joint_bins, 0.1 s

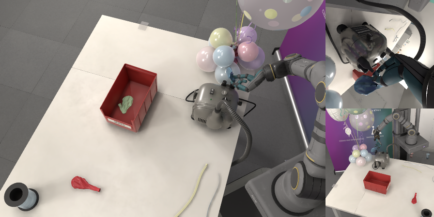R joints 124 36 6 101 -117 -78 -47, 23 -448 179, 51 -80 -33, 77 59 -24, 2, tips 13 29 104, 13 51 106, 5 38 53. Torso joints 531. Camera 516 20 1184, -17 -42 -89, -90 43 -3

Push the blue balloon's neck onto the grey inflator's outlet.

128 129 128 128 128 128 128 0 128 128 128 128 128 128 128 128 128 128
